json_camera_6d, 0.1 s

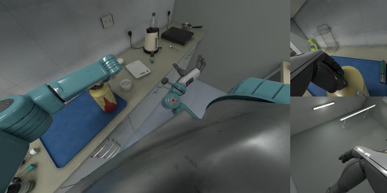R 204 -171 472, 2 -86 51, 92 -18 -35, 96, tips 15 -12 123, 21 106 124, 4 106 125. L -266 -57 540, -15 31 94, 97 -13 20, 15, tips 16 -29 124, 21 -59 125, 4 -60 125. Base. Head -34 56. Camera 1497, 0 -56 -83
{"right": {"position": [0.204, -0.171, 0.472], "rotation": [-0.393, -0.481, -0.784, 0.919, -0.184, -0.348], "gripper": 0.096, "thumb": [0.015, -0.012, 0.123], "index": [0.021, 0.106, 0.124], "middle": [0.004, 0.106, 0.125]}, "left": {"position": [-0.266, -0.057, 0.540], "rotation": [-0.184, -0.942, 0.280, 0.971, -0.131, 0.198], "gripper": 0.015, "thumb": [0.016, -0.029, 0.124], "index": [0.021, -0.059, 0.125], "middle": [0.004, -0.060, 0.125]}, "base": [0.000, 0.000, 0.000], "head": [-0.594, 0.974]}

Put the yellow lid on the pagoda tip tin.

{"right": {"position": [0.204, -0.171, 0.472], "rotation": [-0.393, -0.481, -0.783, 0.919, -0.184, -0.348], "gripper": 0.096, "thumb": [0.015, -0.012, 0.123], "index": [0.021, 0.106, 0.124], "middle": [0.004, 0.106, 0.125]}, "left": {"position": [-0.266, -0.057, 0.541], "rotation": [-0.184, -0.942, 0.280, 0.972, -0.131, 0.196], "gripper": 0.017, "thumb": [0.016, -0.028, 0.124], "index": [0.021, -0.059, 0.125], "middle": [0.004, -0.061, 0.125]}, "base": [0.000, 0.000, 0.001], "head": [-0.594, 0.974]}
